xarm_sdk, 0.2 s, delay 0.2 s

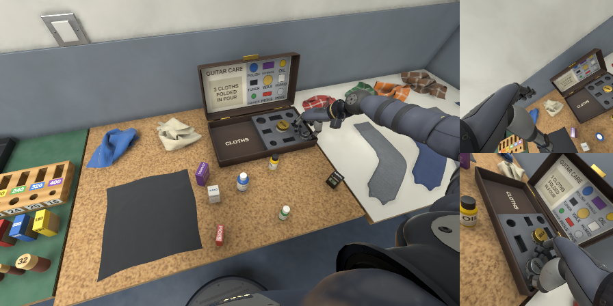R 549 -471 49, 0 0 -100, 85 53 0, 33, tips 15 25 124, 23 72 125, 6 74 125, -10 40 64, -21 39 58. L 500 -96 558, 0 0 -100, -100 0 0, 96, tips 15 12 123, 21 -106 124, 4 -106 125, -13 -107 122, -28 -104 102. Base. Head -18 52. Camera 121 -23 625, 59 -19 -79, -31 -95 0
right.set_servo_cartesian([548.5, -470.6, 49.4, -179.9, -0.3, 122.2])
right.set_gripper_position(291)
right.move_thumb(15.3, 25.4, 123.6)
right.move_index(23.5, 72.2, 125.1)
right.move_middle(6.1, 74.3, 124.8)
right.move_ring(-10.2, 40.3, 63.8)
right.move_little(-21.4, 39.2, 57.7)
left.set_servo_cartesian([499.5, -95.8, 557.8, 180.0, 0.0, -89.9])
left.set_gripper_position(850)
left.move_thumb(15.0, 12.0, 123.1)
left.move_index(21.1, -105.6, 124.2)
left.move_middle(4.0, -106.2, 125.3)
left.move_ring(-12.6, -106.9, 121.5)
left.move_little(-28.2, -104.4, 102.2)
base.move(0.0, 0.0, 0.0)
head.move(-17.9, 52.0)

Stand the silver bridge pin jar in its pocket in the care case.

right.set_servo_cartesian([549.4, -470.3, 84.8, -179.8, -0.3, 121.7])
right.set_gripper_position(406)
right.move_thumb(15.2, 14.5, 124.6)
right.move_index(24.1, 76.3, 126.1)
right.move_middle(6.1, 75.3, 125.8)
right.move_ring(-10.2, 40.3, 65.8)
right.move_little(-21.0, 38.9, 58.8)
left.set_servo_cartesian([499.8, -96.1, 557.7, 180.0, 0.0, -89.9])
head.move(-17.8, 52.0)
